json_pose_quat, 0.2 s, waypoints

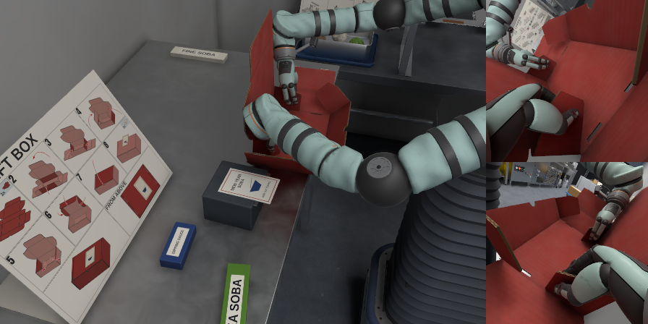R 543 -103 836, -26 0 -96, -2 100 1, 0, tips 13 30 103, 17 39 104, 3 40 103. L 564 112 829, 17 -1 -98, 2 100 0, 0, tips 24 -45 99, 16 -48 105, 4 -40 101. Base. Camera 366 947 1556, 22 -71 -67, -96 -29 -1
{"right": {"position": [0.543, -0.103, 0.836], "rotation": [0.133, 0.012, -0.991, -0.003], "gripper": 0.000, "thumb": [0.013, 0.030, 0.103], "index": [0.017, 0.039, 0.104], "middle": [0.003, 0.040, 0.103]}, "left": {"position": [0.564, 0.112, 0.829], "rotation": [0.087, 0.011, 0.996, -0.002], "gripper": 0.000, "thumb": [0.024, -0.045, 0.099], "index": [0.016, -0.048, 0.105], "middle": [0.004, -0.040, 0.101]}, "base": [0.000, 0.000, 0.000]}

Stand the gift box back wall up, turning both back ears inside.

{"right": {"position": [0.543, -0.103, 0.832], "rotation": [0.138, 0.009, -0.990, 0.001], "thumb": [0.019, 0.064, 0.083], "index": [0.015, 0.017, 0.089], "middle": [0.005, 0.028, 0.096]}, "left": {"position": [0.564, 0.112, 0.825], "rotation": [0.088, 0.008, 0.996, -0.002], "thumb": [0.018, -0.067, 0.083], "index": [0.016, -0.019, 0.087], "middle": [0.004, -0.039, 0.100]}}
